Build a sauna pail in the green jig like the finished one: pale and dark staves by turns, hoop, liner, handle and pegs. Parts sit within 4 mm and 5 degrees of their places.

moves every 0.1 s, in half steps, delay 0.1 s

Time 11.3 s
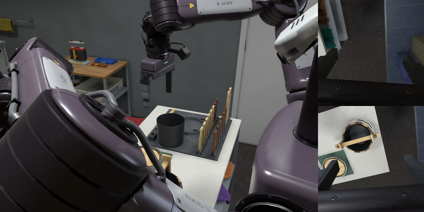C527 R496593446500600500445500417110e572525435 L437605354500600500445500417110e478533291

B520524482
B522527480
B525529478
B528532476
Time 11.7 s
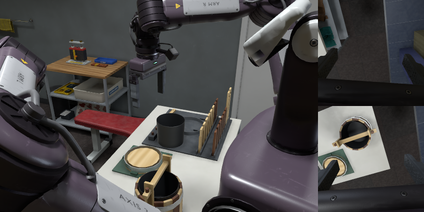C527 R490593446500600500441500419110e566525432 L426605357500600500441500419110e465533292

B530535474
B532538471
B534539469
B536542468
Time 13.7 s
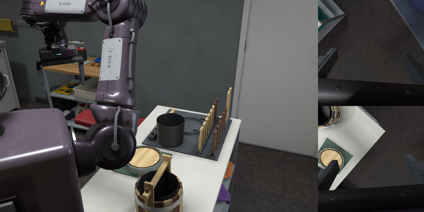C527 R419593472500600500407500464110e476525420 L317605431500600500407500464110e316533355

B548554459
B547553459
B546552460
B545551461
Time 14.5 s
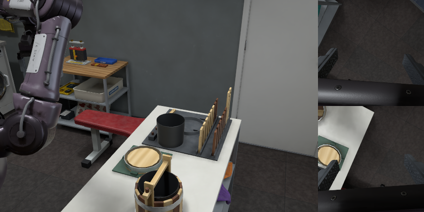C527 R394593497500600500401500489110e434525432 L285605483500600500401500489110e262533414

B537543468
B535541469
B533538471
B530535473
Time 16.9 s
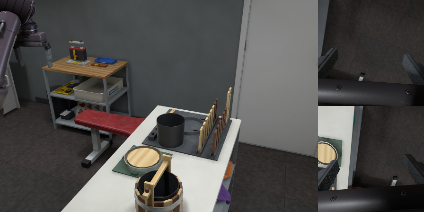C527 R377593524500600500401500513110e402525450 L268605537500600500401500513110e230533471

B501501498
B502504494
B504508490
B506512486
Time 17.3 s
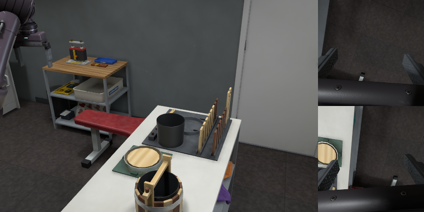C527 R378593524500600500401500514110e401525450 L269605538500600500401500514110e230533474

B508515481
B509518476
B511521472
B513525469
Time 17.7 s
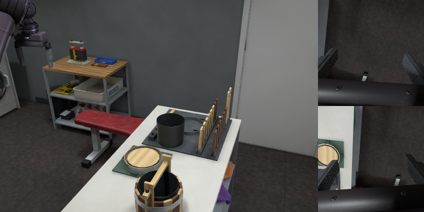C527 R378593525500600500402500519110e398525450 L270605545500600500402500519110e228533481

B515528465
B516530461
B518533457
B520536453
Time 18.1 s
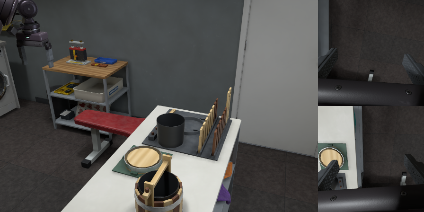C527 R379593526500600500405500531110e389525449 L275605559500600500405500531110e225533504

B521538449
B522540446
B524543443
B526546440
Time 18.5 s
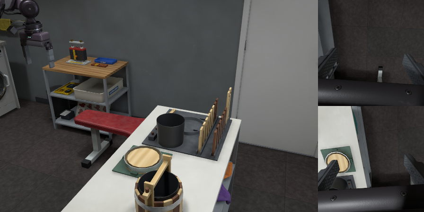C527 R381593527500600500410500544110e381525449 L282605574500600500410500544110e225533524

B527548437
B528550434
B530552432
B531553430
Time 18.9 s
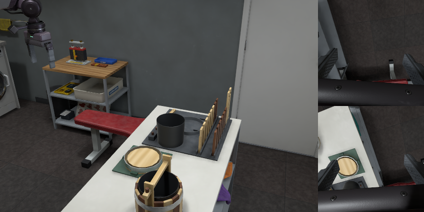C527 R384593528500600500422500562110e366525453 L297605596500600500422500563110e232533563

B532554427
B533556425
B533557424
B534558422
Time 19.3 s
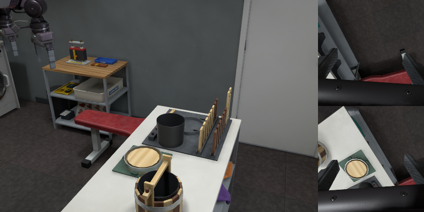C527 R387593529500600500436500577110e356525458 L315605612500600500436500577110e243533589

B534559422
B535560421
B536560420
B536560419
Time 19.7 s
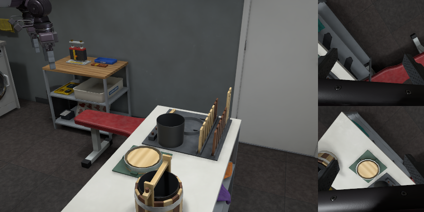C527 R390593529500600500456500590110e343525467 L341605627500600500456500590110e265533622

B536561419
B535561419
B536561419
B536560419
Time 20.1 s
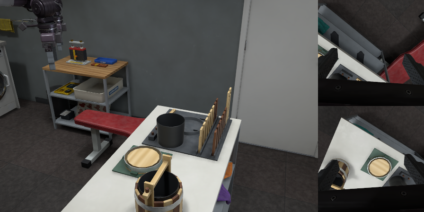C527 R394593528500600500480500598110e333525480 L371605635500600500480500598110e296533649

B535559420
B534558422
B534558423
B533557424
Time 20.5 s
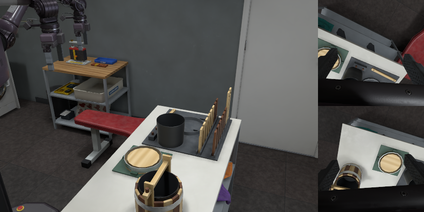C527 R398593526500600500507500600110e325525498 L404605635500600500507500600110e341533670

B532556425
B532555427
B531553430
B529551433
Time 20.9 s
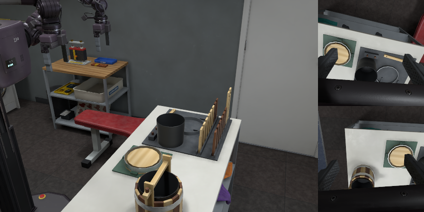C527 R400593523500600500527500596110e323525509 L428605629500600500527500596110e369533676

B528549435
B527548437
B526546439
B524543443
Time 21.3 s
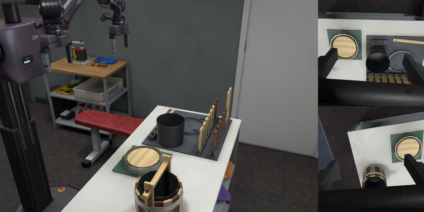C527 R402593520500600500548500588110e324525525 L453605617500600500548500588110e409533676

B522540446
B521538450
B520536453
B518533457
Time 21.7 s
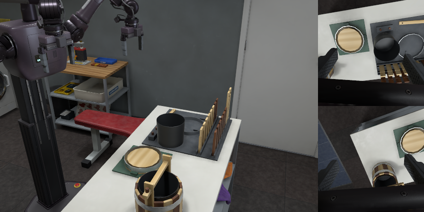C527 R403593518500600500560500580110e326525533 L467605607500600500560500580110e429533672

B516530461
B514527465
B513524469
B511521473
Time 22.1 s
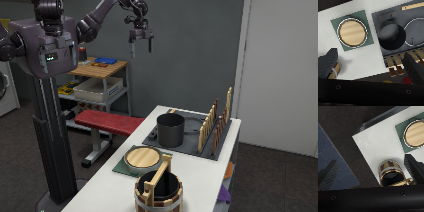C527 R403593516500600500570500572110e329525540 L479605596500600500570500572110e448533666

B509518477
B507515481
B506511485
B504508490
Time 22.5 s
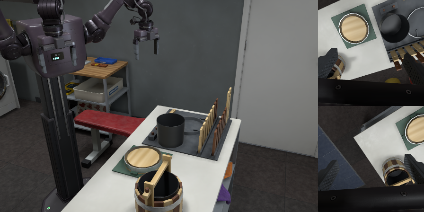C527 R403593515500600500575500566110e331525545 L485605589500600500575500566110e461533660

B502504494
hold
hold
hold
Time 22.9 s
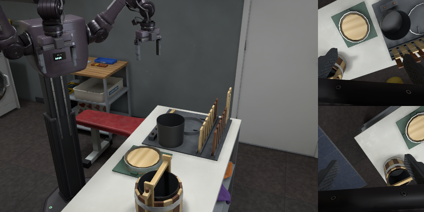C527 R403593515500600500576500565110e331525546 L486605587500600500576500565110e462533659

hold
hold
hold
B500504494
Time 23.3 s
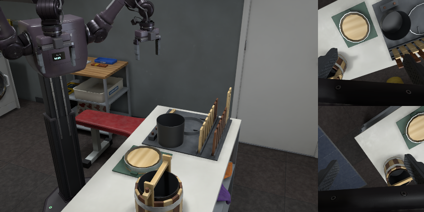C527 R403593515500600500576500565110e331525546 L485605587500600500576500565110e462533659

B501511480
B502520464
B503528451
B503534441
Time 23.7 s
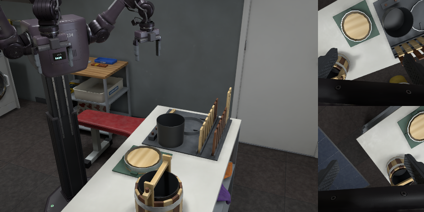C527 R399593515500600500580500560110e330525550 L485605582500600500580500560110e467533656

B504538433
B504539431
B505538433
B504534439
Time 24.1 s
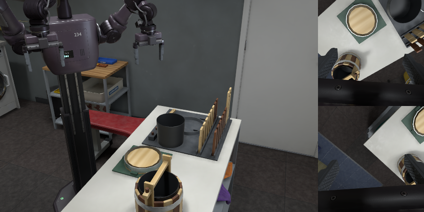C527 R389593518500600500590500544110e328525565 L487605567500600500590500543110e483533642

B503529448
B502522460
B502514475
hold
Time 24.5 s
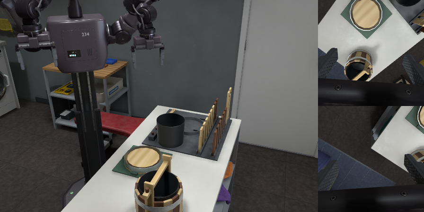C527 R382593521500600500596500528110e328525578 L486605553500600500596500528110e493533629

hold
hold
hold
hold
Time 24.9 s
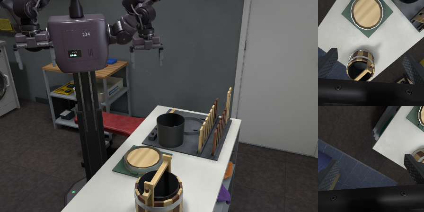C527 R380593521500600500596500527110e328525579 L485605552500600500596500527110e494533628

hold
R503520497504486494500 L513500506500502500500
R501544491508472487500 L526504508500506500460
R497568484510458478500 L549530513500512500460
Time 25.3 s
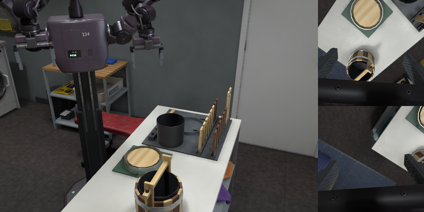C527 R381595521502600501595498531110e327526578 L486605553500600500596500526110e495533628

R497584478510446472500e451560440 L570560519500516500460
R501592477508440468500e452578432 L583582521500518500500e552550510
R505592475505440465500e457588434 L587590522499520498460e559566506
R505592477502442461500e464592440 L590596525499520498460e557572507
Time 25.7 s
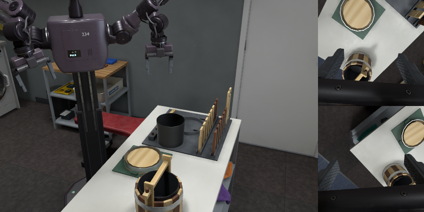C527 R381615516521597514569475567110e314543563 L503619556500600500599500513075e506544632

R503588478500444460500e475590449 L590596525500520500460e548570505
R499586479498446461500e486584458 L587596526500520500500e539568502
R498582482496450461500e499572465 L586596524499518498500e530562501
R499560485494464468500 L583594523497518499500e524558496
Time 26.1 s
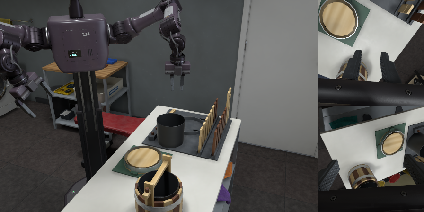C527 R382633511538589526532461587110e310557556 L521638560499600501600501500027e514556634

R499538492495478478500 L585596522499520498500e522564489
R497516499497490491500 L586596524499520498500e518568486
R499504503 L586596524497520499500e515570480
R499498503500500500500 L587594522497520499500e508568474
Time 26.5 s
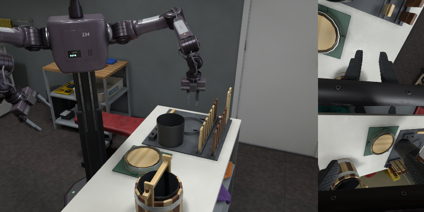C527 R382642508547583532507461592110e309564553 L540660565500600501599500485027e519570634

L585594522500518500500e501570460
L582594519500518500500e495570445
L575590517497518499500e486572439
Re509502495 L559574514497516499500e482566439
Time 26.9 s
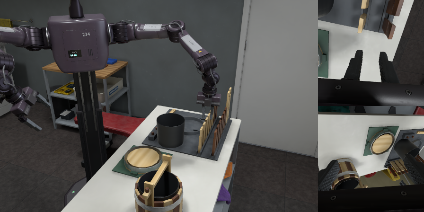C527 R382642508547583532507461592110e310564553 L562684571499600501595501469027e519589624

L542558512499512498500
L522534503
L504518501
L496508501
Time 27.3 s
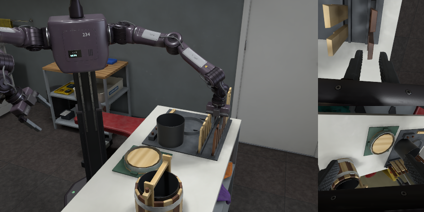C527 R382642508547583532507461592110e309564553 L571695572500600500593500463027e516596617

hold
hold
R499500503 L494496502500502500500
hold
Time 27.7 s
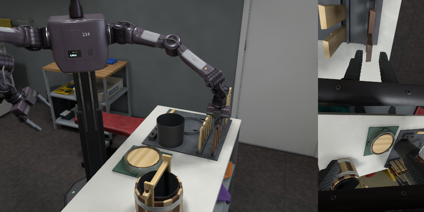C527 R382642508547583532507461592110e309564553 L572697572500600500593500462027e516598616

hold
R495498504
hold
hold
L495498504
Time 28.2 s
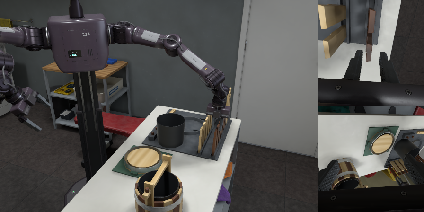C527 R382642508547583532507461592110e309564553 L571697572500600500592500462027e516598616

R497500503
L492510503
L489530504
L489542504500500500473
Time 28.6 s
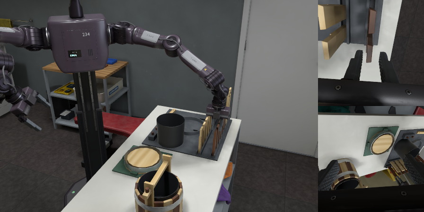C527 R382642508547583532507461592110e309564553 L571699572500600500592500462027e515598616

L493542504
L495530504
hold
L495498504
